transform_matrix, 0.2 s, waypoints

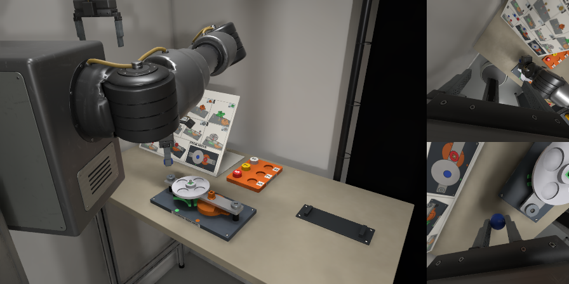R 521 -128 90, 1 1 -100, -94 -35 -1, 31. L 539 51 470, 0 0 -100, 0 -100 0, 110. Base. Camera -363 -446 586, 89 16 -42, 17 -99 -2
right matrix: 0.352 -0.936 0.008 0.521 -0.936 -0.352 0.005 -0.128 -0.002 -0.009 -1.000 0.090; gripper: 0.031
left matrix: 1.000 0.000 -0.001 0.539 0.000 -1.000 0.000 0.051 -0.001 0.000 -1.000 0.470; gripper: 0.110
base: 0.000 0.000 0.000

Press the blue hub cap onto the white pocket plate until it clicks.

right matrix: 0.235 -0.972 -0.003 0.479 -0.972 -0.235 -0.001 -0.169 0.001 0.003 -1.000 0.103; gripper: 0.000
left matrix: 1.000 0.000 0.000 0.539 0.000 -1.000 0.000 0.050 0.000 0.000 -1.000 0.470
